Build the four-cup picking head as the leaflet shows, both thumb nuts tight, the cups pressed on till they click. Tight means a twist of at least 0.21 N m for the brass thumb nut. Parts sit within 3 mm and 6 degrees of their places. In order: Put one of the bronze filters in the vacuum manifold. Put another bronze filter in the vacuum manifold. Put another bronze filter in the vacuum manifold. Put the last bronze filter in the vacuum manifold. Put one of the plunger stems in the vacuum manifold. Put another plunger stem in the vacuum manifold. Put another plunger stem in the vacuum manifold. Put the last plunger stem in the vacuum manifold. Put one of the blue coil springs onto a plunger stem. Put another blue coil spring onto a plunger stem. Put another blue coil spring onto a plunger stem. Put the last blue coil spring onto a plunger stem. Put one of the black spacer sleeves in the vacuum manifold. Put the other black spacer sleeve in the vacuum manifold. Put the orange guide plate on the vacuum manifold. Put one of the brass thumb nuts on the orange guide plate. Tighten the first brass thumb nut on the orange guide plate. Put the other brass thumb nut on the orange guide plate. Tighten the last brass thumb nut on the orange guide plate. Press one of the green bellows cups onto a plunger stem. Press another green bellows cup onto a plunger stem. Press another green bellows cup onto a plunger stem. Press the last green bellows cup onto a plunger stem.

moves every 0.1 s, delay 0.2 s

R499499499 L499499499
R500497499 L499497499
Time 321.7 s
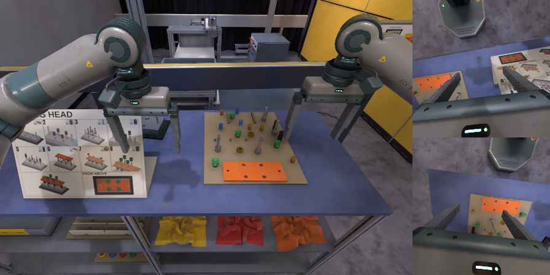C541 R575593355500600500400500502128e635561307 L462592340500600500400500502128e386558327 E501541

R500492499e499493501 L499492499e501494500
R500484499e499485501 L500484499e500486500
R499475499e499477501 L500476498e501478500
R499469498e498472502 L500470498e501472501
R499466498e498471503 L500467498e501472500
R500468499e498473502 L499469499e501472501
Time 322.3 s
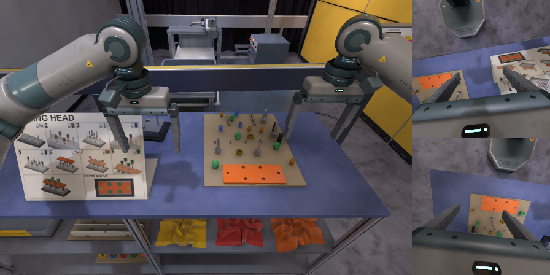C541 R575593355500600500400500502128e635561307 L462592340500600500400500502128e386558327 E501541

R500471499e498475502 L499471499e500474500
R499474499e498475501 L499473499e501475500
R499473499e499474501 L500472499e501474500
R499471499e499472501 L500471499e501473500
R500470499e499472501 L500470499e501472500
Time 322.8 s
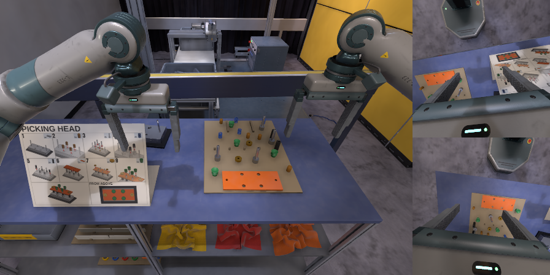C541 R575591355500600500400500502128e634560307 L462590340500600500400500502128e386557327 E501541

R500469499e498471501 L500470499e501473500
R499472499e499473501 L499473499e500474500
R499477499e499476501 L499478498e499478499
R499486498e499485500 L499486498e499485500
hold
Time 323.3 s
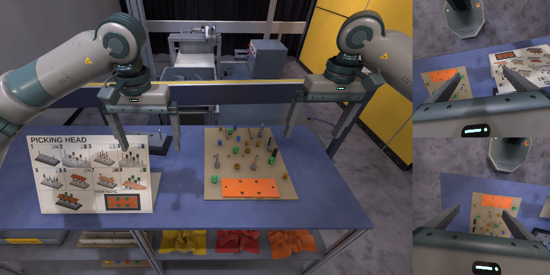C541 R575591355500600500400500502128e634560307 L462590340500600500400500502128e386557327 E501541

hold
hold
hold
B501500503
B503502511
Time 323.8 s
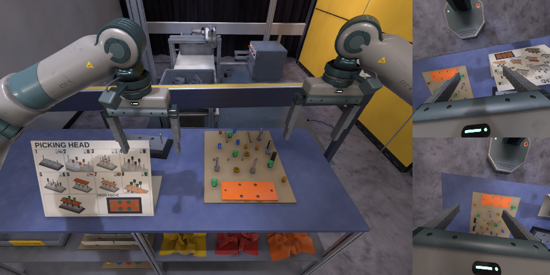C541 R575593355500600500400500502128e635561307 L462592340500600500400500502128e386558327 E501541

B506504521
B509505532
B512507542
B515509551
B517510559
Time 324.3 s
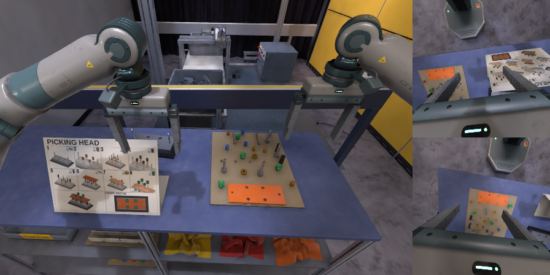C541 R574593355500600500400500502128e634561307 L462592341500600500400500502128e385558328 E501541

B519511567
B520513573
B521514577
B522514580
B522514581
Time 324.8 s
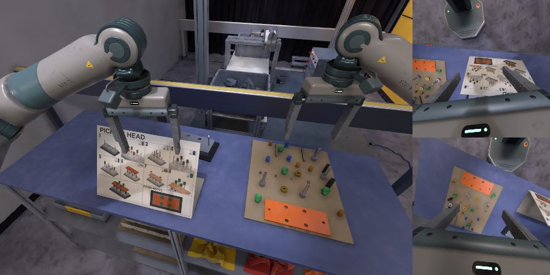C541 R575593355500600500400500502128e634561307 L462592340500600500400500502128e385558327 E501541

B522514581
B522514579
R499498498 B521514576
B520513571
B518511566
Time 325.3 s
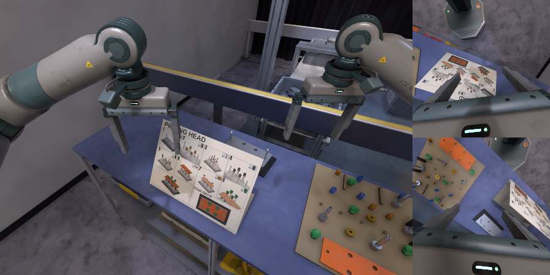C541 R575593355500600500400500502128e631561311 L462592340500600500400500502128e382558325 E501541

B516510559
B514508550
B511507540
B508505530
B505503519
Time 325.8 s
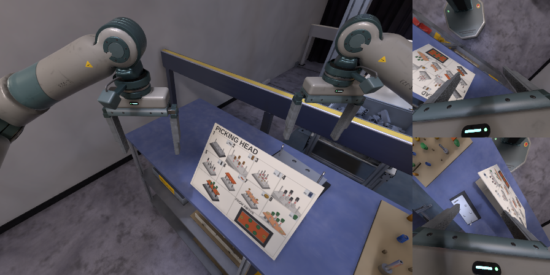C541 R575593355500600500400500502128e633561309 L462592340500600500400500502128e384558325 E501541

B503501509
hold
hold
hold
hold
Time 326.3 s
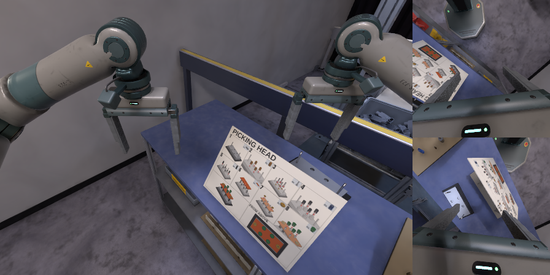C541 R575593355500600500400500502128e635561306 L462592340500600500400500502128e386558327 E501541

hold
E494500
E474501
E444503
E410505
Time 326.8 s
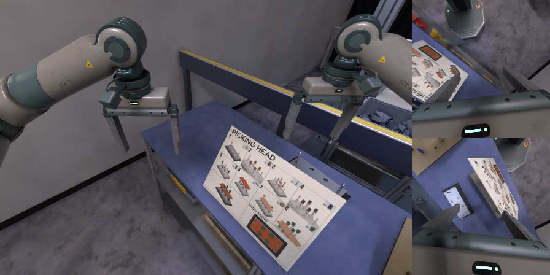C541 R575593355500600500400500502128e635561307 L462592340500600500400500502128e386558327 E501541

E381506
E361507
E354508
E360507
E379506
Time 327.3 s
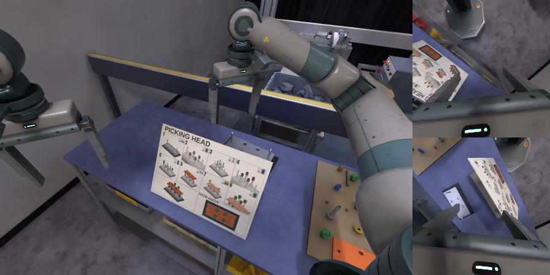C542 R520592375500600500407500464128e594561353 L422592318500600500407500464128e357558276 E479542

E409505
E445503
hold
hold
hold
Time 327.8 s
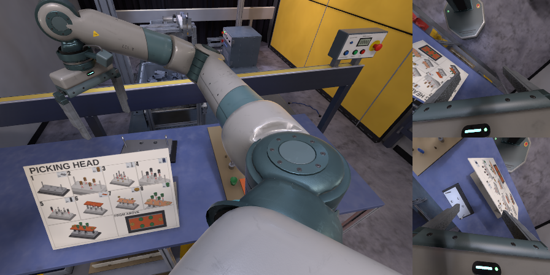C544 R424592356500600500451500413128e495560386 L384591250500600500451500413128e359557177 E440545

hold
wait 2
R506501504500503500500e508495503
R512504511500507500500e518490506
R522509522500514500500e536482511
R530513530500519500500e548478513
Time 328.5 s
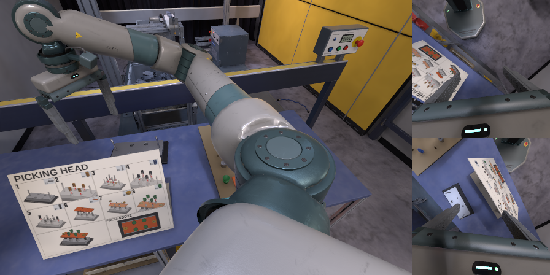C544 R420592354500600500453500412128e490560386 L383591246500600500454500411128e361557172 E438545

R536516536500523500500e556477512 Le500500501
R539517538500524500500e557486509
R539517539500524500500
R538518538500524500500
R537517538500525500500
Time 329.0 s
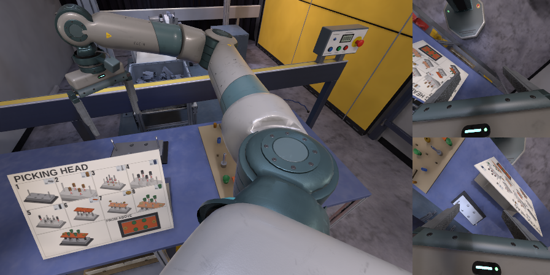C544 R430597365500600500434500425128e510551391 L383591246500600500454500411128e361557172 E438545

R538518538500525500460
R538517538501525500460
R538517539501524500460
R538517539501524500460
R538517539500524500460
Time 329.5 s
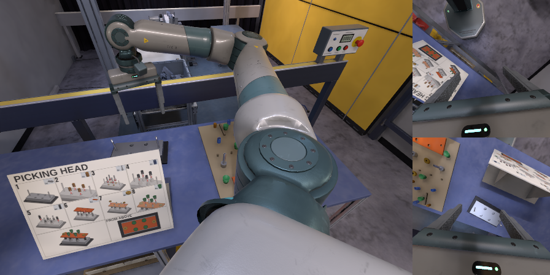C544 R446605382500600499411500454114e531554391 L383591246500600500454500411128e361557172 E438545

R538517538500525500475
R538517538501525500500
R538517538501524500500
R538517538501524500500
R538517538500524500500
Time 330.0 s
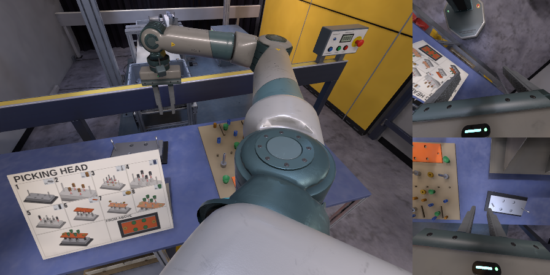C544 R463614401500600499400500492035e547555389 L383591246500600500454500411128e360557172 E438545

R538517538501525500500
R538517538501525500500
R538517538501524500500
R538517539501524500500
R538517539501524500500
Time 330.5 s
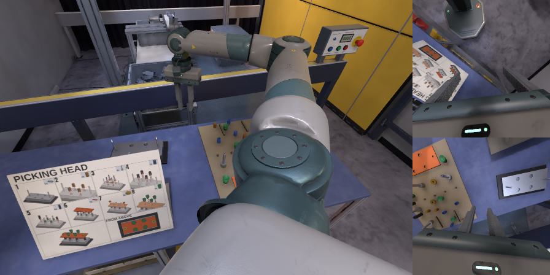C544 R478621416500600499403500525035e558555385 L383591246500600500454500411128e360557171 E438545

R538516539501525500500
R538516538501525500500
R538517538501525499500
R537520538501524499500
R536525537501523500500
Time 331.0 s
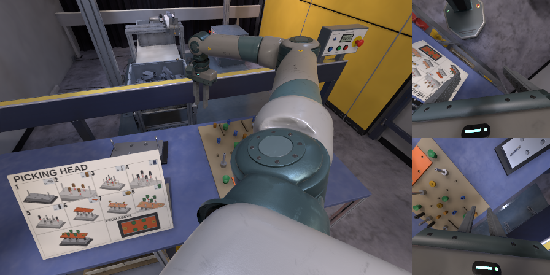C544 R495630435500600499420500561035e563554383 L383591246500600500454500411128e360557171 E438545

R533529533501521500500
R524528523501515500500
R514524513501509500500
R505514504
R502506500
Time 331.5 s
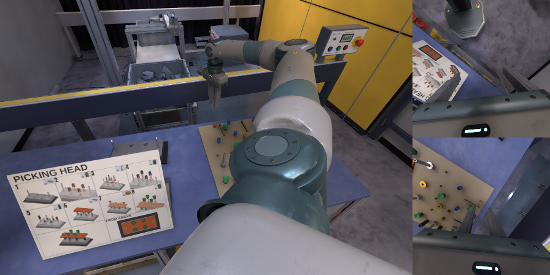C544 R509641450500600499444501583035e561556384 L382591246500600500454500411128e360557171 E438545

hold
hold
hold
hold
hold
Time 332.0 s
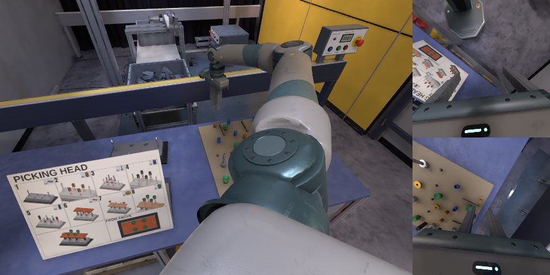C544 R511645451500600500447500585035e561557384 L382591246500600500454500411128e360557171 E438545

R500498498
R500497497
hold
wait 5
R500504498
R501511498
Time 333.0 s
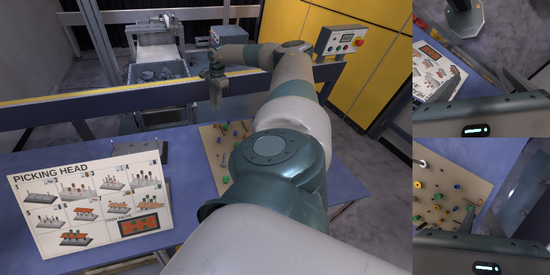C544 R511645451500600500447500585035e561557384 L382591246500600500454500411128e360557171 E438545

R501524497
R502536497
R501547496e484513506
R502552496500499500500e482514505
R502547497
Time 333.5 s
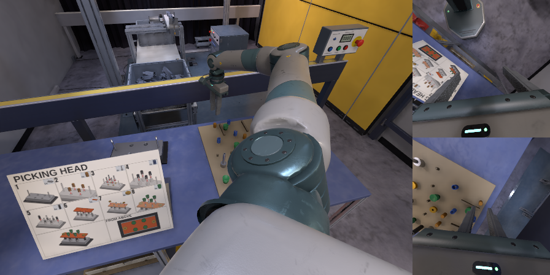C544 R511654450500600500447500585035e560559385 L382591246500600500454500411128e360557171 E438545

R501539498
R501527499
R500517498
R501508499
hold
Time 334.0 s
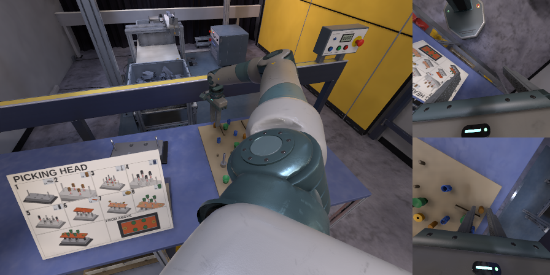C544 R511672450500600499446501584035e553564386 L383591246500600500454500411128e360557171 E438545

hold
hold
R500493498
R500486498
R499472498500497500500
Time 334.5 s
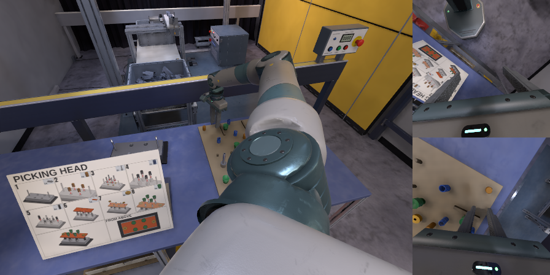C544 R511673450500600500446500584035e552565386 L382591246500600500454500411128e360557171 E438545

R497461497500492500500
R494455496500487500500
R491455495500483500500
R490459494500481500500
R490464494500480500500
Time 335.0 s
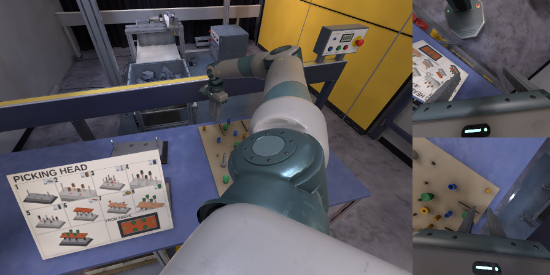C544 R510660449500600500438500578035e557561386 L382591246500600500454500411128e360557171 E438545

R492476495500482500500
R493487495500485500500
R495500496500490500500
R497507497
R500508498
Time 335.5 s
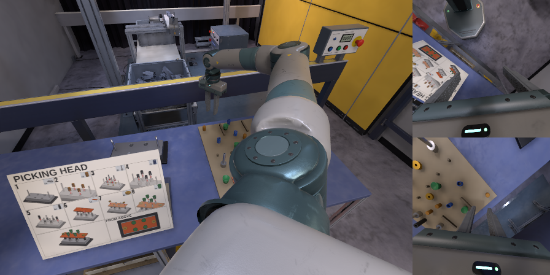C544 R506649447500600500420500560035e560558385 L382591246500600500454500411128e360557171 E438545

R501504499
hold
hold
hold
hold
hold
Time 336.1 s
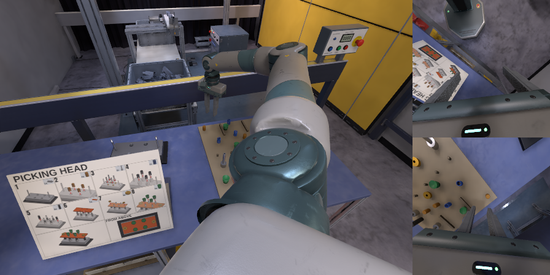C544 R506652447500600500418500558035e559559385 L383591246500600500454500411128e360557171 E438545

R498501498500496500500
R496504497500492500500
R492509495500487500500
R490513494500482500500
R488516493500479500500
R487518493500478500500
R487520494500477500500
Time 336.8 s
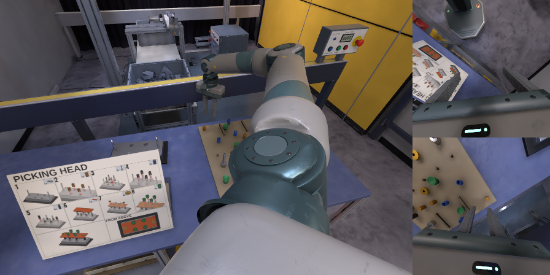C544 R503655446500600500411500546035e557560386 L382591246500600500454500411128e360557171 E438545

R487524494501478500500
R489529494501481500500
R492532495501486500500
R496528497500492500500e483510503
R498520498
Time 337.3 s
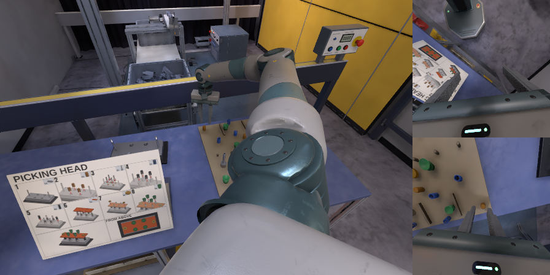C544 R498665444500600500401500516035e552564387 L383591246500600500454500411128e360557171 E438545

R500509499
R500503498
hold
hold
R500498499500500500465
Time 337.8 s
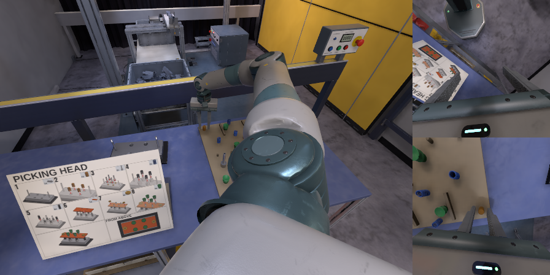C544 R497673444500600500400500508035e548566387 L383591246500600500454500411128e360557171 E438545

hold
hold
hold
R501494499
R501487499
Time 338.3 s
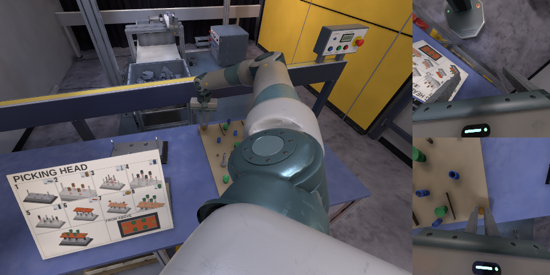C544 R497673444500600500400500508017e548566387 L383591246500600500454500411128e360557171 E438545

R501473499
R500457498
R496446496500499500500
R488442493500498500500
R481452490500496500500
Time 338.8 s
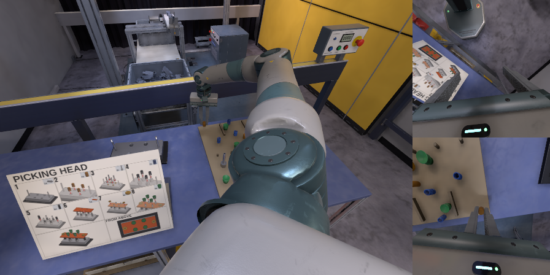C544 R497664444500600500400500508017e551563387 L383591246500600500454500411128e360557171 E438545

R479468490500496500500
R483483492
R490492495
R497497497500499500500
hold
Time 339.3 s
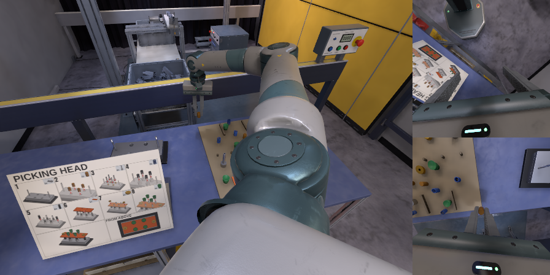C544 R489648441500600500400500504017e553559387 L383591246500600500454500411128e360557171 E438545

hold
hold
R494498496500499500500
R486498492500498500500
R471498486500495500500
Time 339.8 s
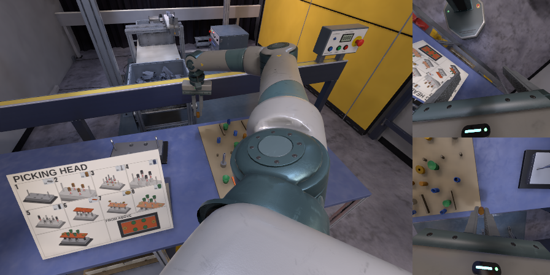C544 R489648441500600500400500504017e552559387 L383590246500600500454500411128e360557171 E438545

R458499481500493500500
R447499477500491500500
R442498475500490500500
R440498473500490500500
R439498473500490500500e453507505
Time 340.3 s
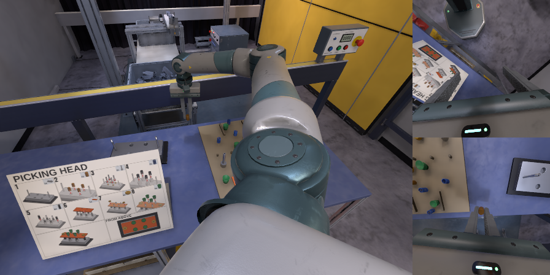C544 R474648434500600500400500495017e545561389 L383591246500600500454500411128e360557171 E438545

R439499472500490501500e452505504
R439499473500489501500
R439498473501489501500
R440498473501489500500
R439498473501490500500
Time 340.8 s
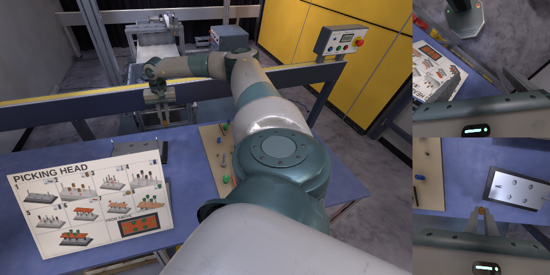C544 R448649423500600500402500479017e527564391 L383591246500600500454500411128e361557171 E438545

R439499473500490500500
R439501473500490500500
R442505474500490501500
R451513477501491501500
R464520483501493501500
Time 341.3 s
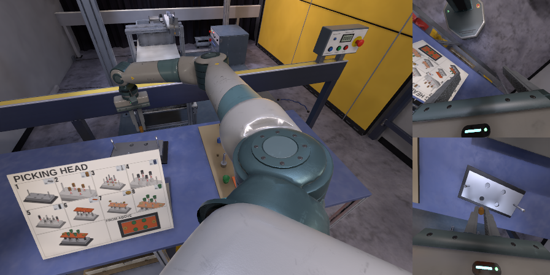C544 R422649413501600500406500465017e505567389 L383591246500600500454500411128e361556172 E438545

R480522489
R492518495
R498510498
R501504499
hold
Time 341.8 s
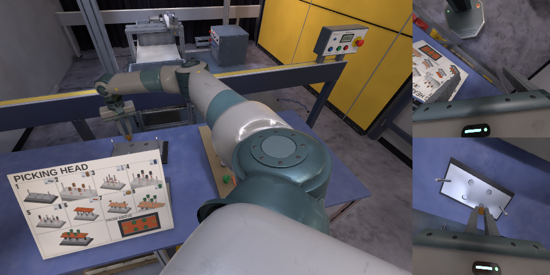C544 R410657407500600500409500458017e491571385 L383591246500600500454500411128e361556172 E438545

hold
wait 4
R500503498
R500509498
R500515498
R500517499
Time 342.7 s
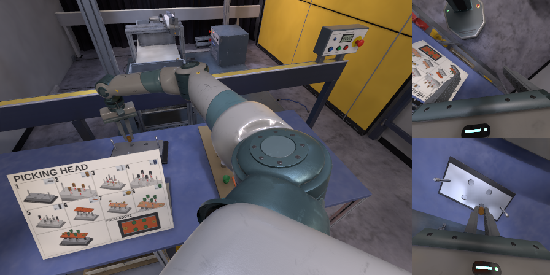C544 R410658407500600500409500458017e491572384 L383591246500600500454500411128e361556172 E438545

R501515499
R501512499
R501509498
R500507498
R500506499
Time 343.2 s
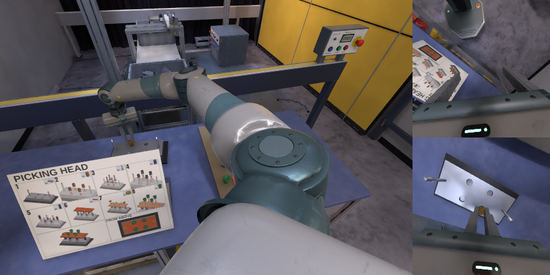C544 R410665407500600500409500458017e489576383 L383591246500600500454500411128e361556172 E438545

R501504499
R501502499
hold
hold
hold
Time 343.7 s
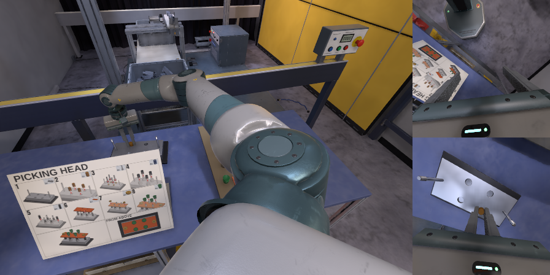C544 R409668407500600500409500458017e489577383 L383591246500600500454500411128e361556172 E438545

R501499499500500500518
hold
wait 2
R500495498
R501488498
R506477500500501500500
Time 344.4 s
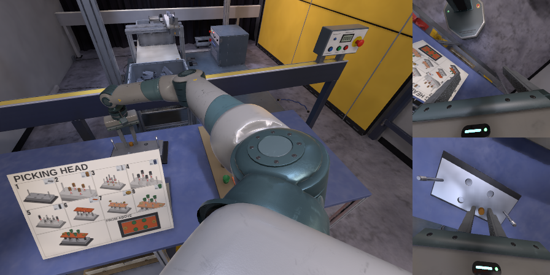C544 R410668407500600500409500458035e489577383 L383591246500600500454500411128e361556172 E438545

R516464502500502500500
R530460503500505500500
R546466505500507500500
R558477507500509499500
R565486509499510499500
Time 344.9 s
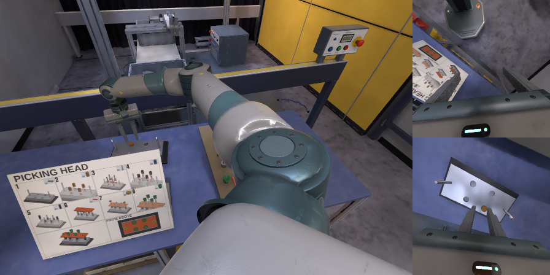C544 R414658408500600501408500460035e495572386 L383591246500600500454500411128e361556172 E438545

R567491509499511499500
R568494509499511500500e559488505
R568494508499511500500
R568494508499511500500
R568494507500511500500
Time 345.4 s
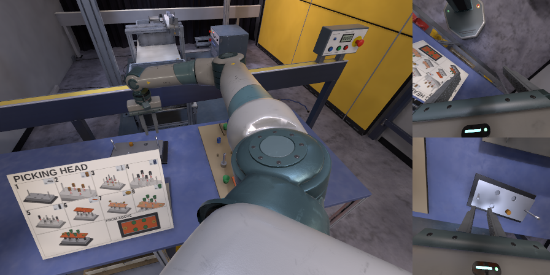C544 R439652412500600501404500474035e521567390 L383591246500600500454500411128e361557171 E438545

R568494508500511499500
R567494508500511499500
R567494509499510500500
R567494509499510500500
R568494509500511500500
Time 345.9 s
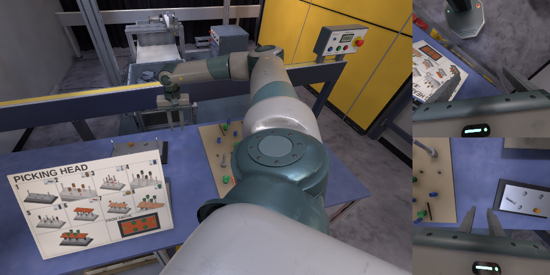C544 R468650416500600501401500490035e547561388 L383591246500600500454500411128e360557171 E438545

R567494508500511500500
R568494508500511499500
R567494508500511500500
R568494508500511500500e540487480
R567494509500510500500
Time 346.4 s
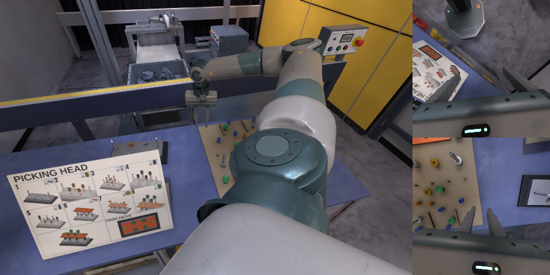C544 R494649420500600500400500504035e568554381 L383591246500600500454500411128e360557171 E438545

R567494509500510500500
R567494509500511499500
R568495508500511499500
R565499508500510499500
R561506508500510500500e520493483
